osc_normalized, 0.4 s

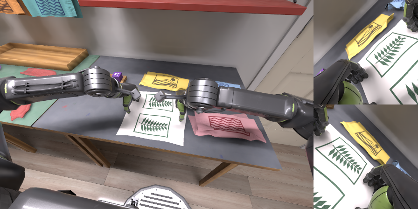R 433 -23 19, -1 0 -100, 99 17 -1, 56, tips 15 11 124, 21 82 125, 4 82 126, -13 83 121, -28 85 109. L 436 182 18, 1 0 -100, -98 19 -1, 57, tips 15 -11 124, 21 -82 125, 4 -83 126, -13 -84 122, -27 -85 109. Base. Head 10 48. Camera 99 15 422, 66 12 -74, 18 -98 0

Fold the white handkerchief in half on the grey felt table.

[0.003, -0.001, -0.024, 0.000, 0.000, 0.000, -0.18, 0.000, 0.000, 0.000, 0.000, 0.000, 0.000, 0.000, 0.000, 0.000, 0.000, 0.000, 0.000, 0.000, 0.000, 0.000, 0.001, 0.000, -0.019, 0.000, 0.000, 0.000, -0.19, 0.000, 0.000, 0.000, 0.000, 0.000, 0.000, 0.000, 0.000, 0.000, 0.000, 0.000, 0.000, 0.000, 0.000, 0.000, 0.000, 0.000, 0.000, 0.000, 0.000]
